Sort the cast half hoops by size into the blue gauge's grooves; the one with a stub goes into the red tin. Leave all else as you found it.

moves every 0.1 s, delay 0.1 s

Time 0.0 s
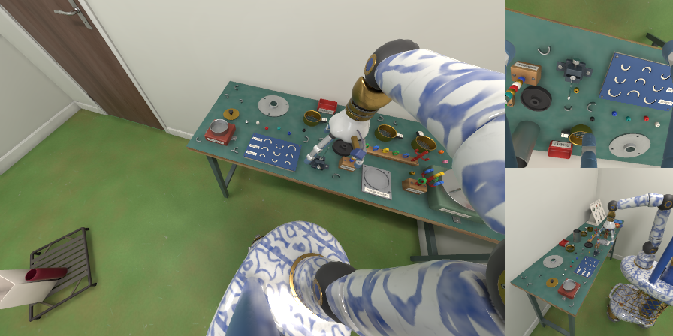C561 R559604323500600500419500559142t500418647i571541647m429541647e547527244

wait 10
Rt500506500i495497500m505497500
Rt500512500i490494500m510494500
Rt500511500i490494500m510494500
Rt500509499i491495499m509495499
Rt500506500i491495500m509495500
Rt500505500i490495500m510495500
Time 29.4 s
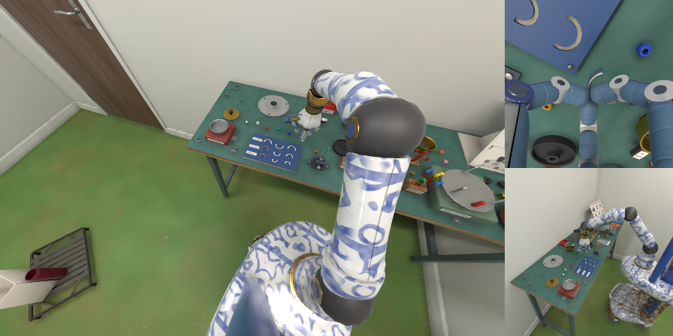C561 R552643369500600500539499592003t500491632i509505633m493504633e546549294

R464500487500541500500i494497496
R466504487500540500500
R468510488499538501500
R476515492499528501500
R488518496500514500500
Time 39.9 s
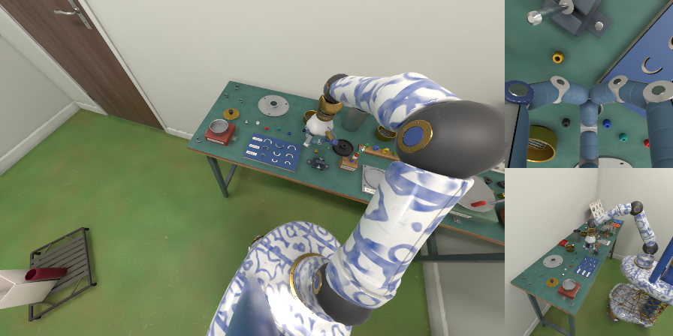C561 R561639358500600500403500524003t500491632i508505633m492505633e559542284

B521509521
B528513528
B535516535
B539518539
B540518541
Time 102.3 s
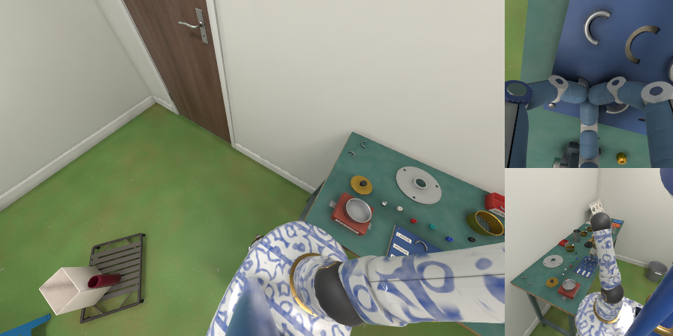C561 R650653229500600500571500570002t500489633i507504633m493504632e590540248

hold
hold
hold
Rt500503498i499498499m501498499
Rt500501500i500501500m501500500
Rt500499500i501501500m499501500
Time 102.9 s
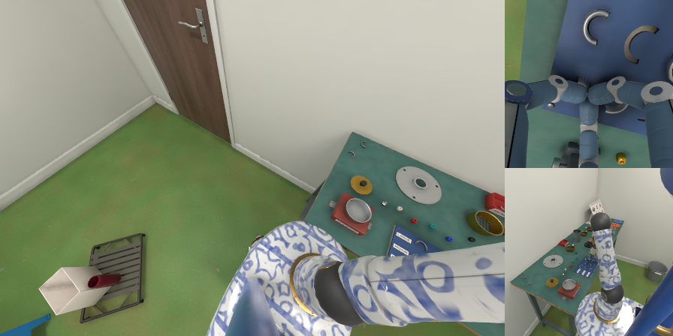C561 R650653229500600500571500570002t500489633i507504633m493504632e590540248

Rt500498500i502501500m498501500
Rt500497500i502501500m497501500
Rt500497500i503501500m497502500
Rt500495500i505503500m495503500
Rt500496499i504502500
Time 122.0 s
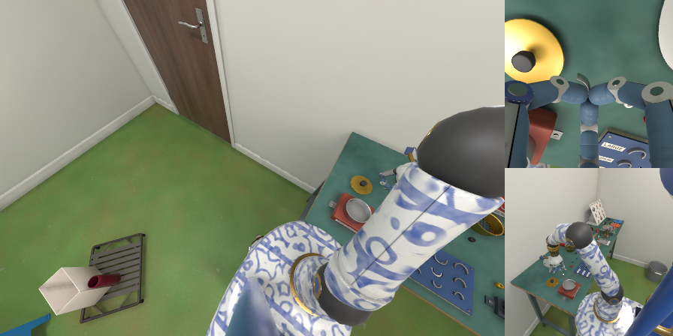C561 R625643304500600501569500428002t500490633i507505633m493505632e560538277

R514498443499537501500
R515497443499537501500
R516497442499537500500
R515498442498537500500
R515499443498537500500
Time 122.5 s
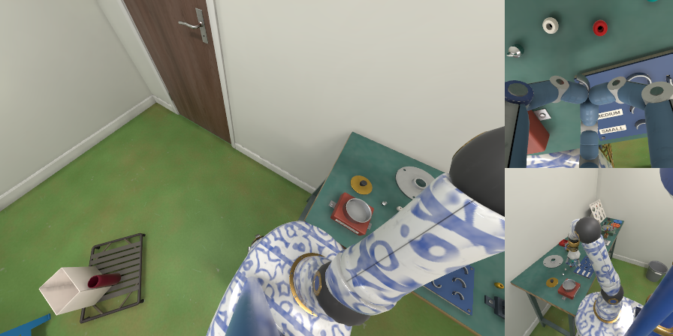C561 R632641272500600501505501400002t500490633i507505633m493505632e563535269

R516501443499537500500e517506504
R515504444499536500500e522509507
R513510451499532500500
R510516461499525500500
R506519478499514500500
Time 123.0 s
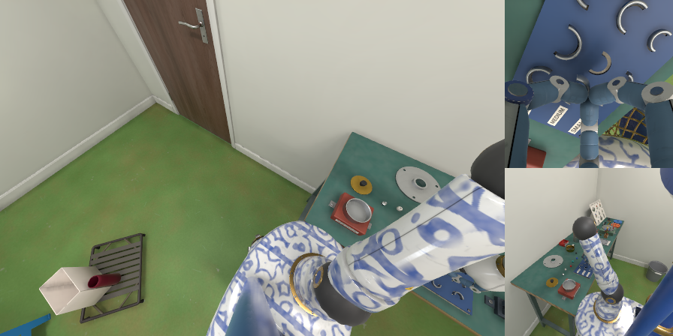C561 R639645243500600501443500418002t500490633i507505633m493505632e574538269

R502518492
R500511499
R500503500500500499500
hold
hold
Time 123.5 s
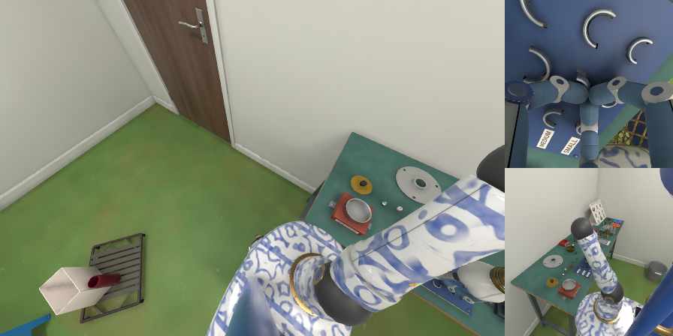C561 R640651239500600500437500423002t500490633i507505633m493505632e581542271

R499502501499504500500
R498504502499507500500
R499505502500505500500
R500505500
R500504500
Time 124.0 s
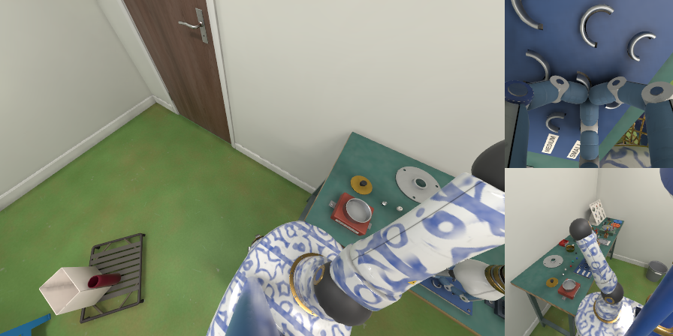C561 R640653240500600500431500427002t500490633i507505633m493505632e581543272

hold
R499500499
hold
R500500499i498496498m501496498
hold
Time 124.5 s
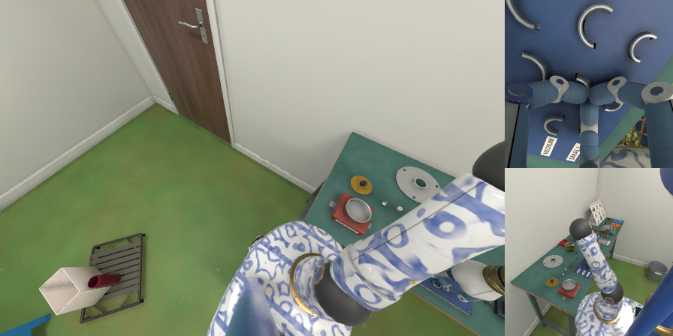C561 R639653240500600500431500427002t500490633i507505633m493505632e581543272

hold
Rt500504497i499497498m501497498
Rt500501499i500499499m500499499
Rt500499500i501500500m499500500
Rt500498500i501501500m499501500
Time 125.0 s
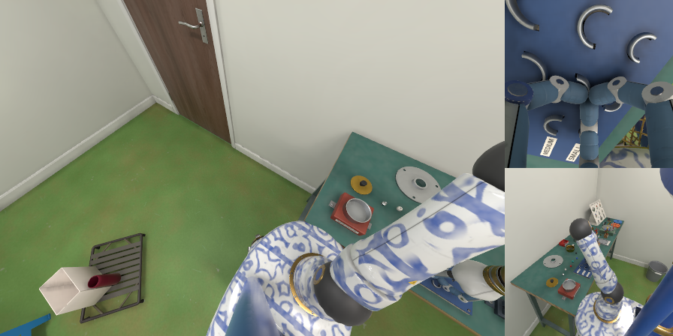C561 R639653239500600500431500427003t500490633i507505633m492505632e581543272

Rt500497500i502501500m498501500
Rt500497500i503502500m497502500
Rt500496500i505503500m496503500
Rm496502500
Ri503501500
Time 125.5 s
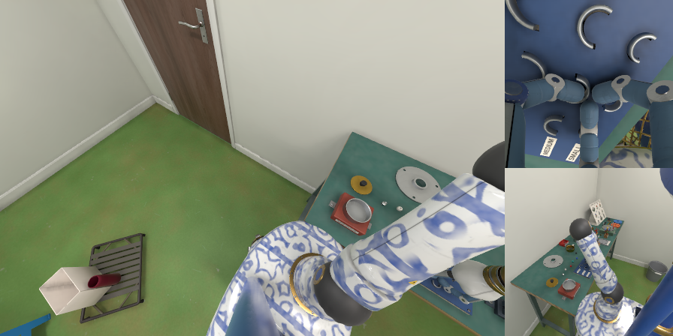C561 R639653239500600500431500427013t500485633i512507632m488507632e581543272

hold
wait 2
R500499500
R500496500
R500492500
R500484500
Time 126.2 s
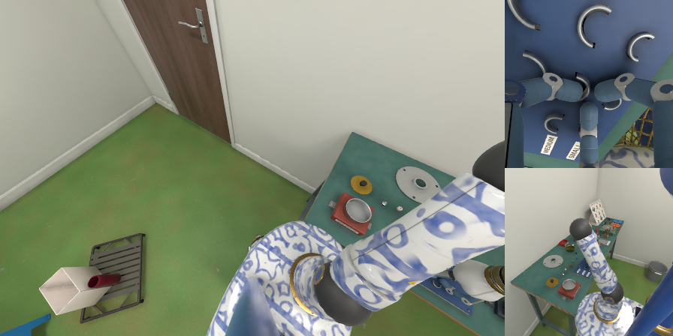C561 R639652239500600500431500427015t500484633i513508633m487508632e581543272

R500477500
R500476500
R500480500
R500488500
R500496500
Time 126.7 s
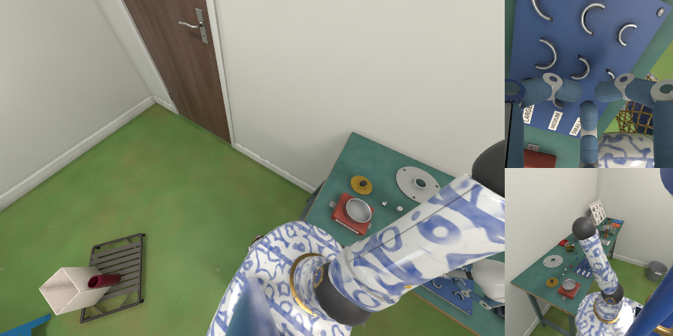C561 R639641239500600500431500427015t500484633i513508633m487508632e575539270

hold
hold
R504492498t500497500i503501500m498501500
R511483495t500492500i508504500m493504500
R521475491t500486501i512507500m488507500
R529471488t500484503i515509504m485509504
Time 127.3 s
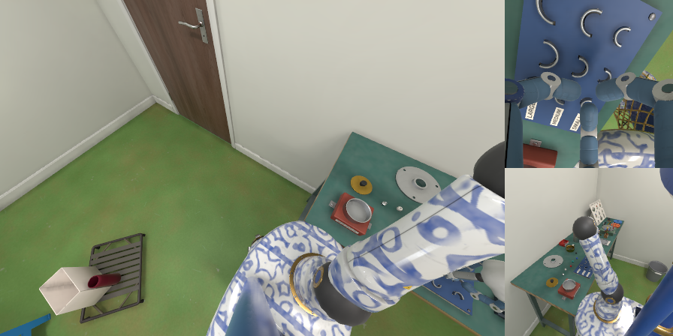C561 R642637238500600500431500427020t500481633i515509632m485509632e575539269

R534471485t500485507i516510510m484509510
R533474485t500483513i514508512m484509513
R527480488t500485511i513508510m487508510
R517488493
R509494497
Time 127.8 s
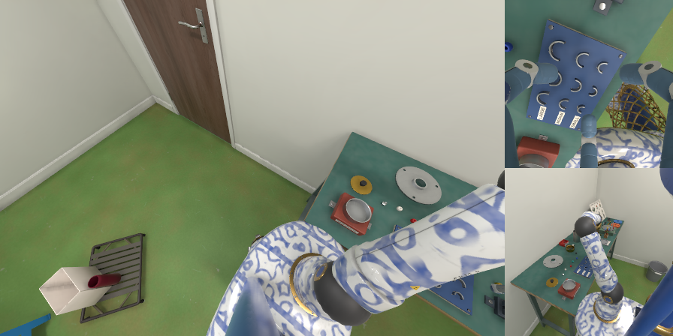C561 R657623231500600500431499427071t500456645i537522644m462522645e586543266

R503498499
hold
hold
hold
hold
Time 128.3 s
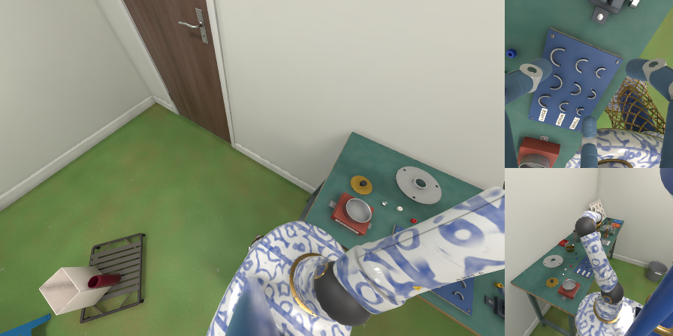C561 R660622230500600500431500427080t500452647i541524647m459524646e588544266

hold
hold
hold
hold
hold
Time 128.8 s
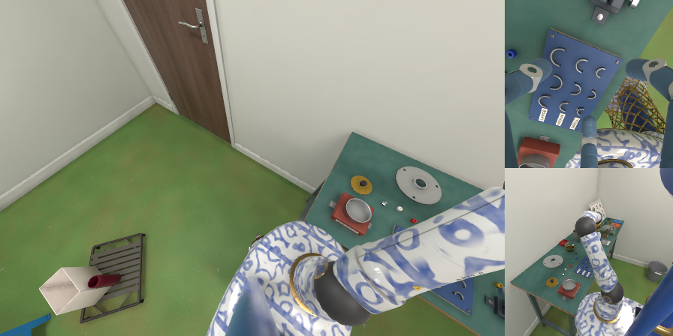C561 R660622230500600500431500427080t500452647i541524647m459524646e588544266

done
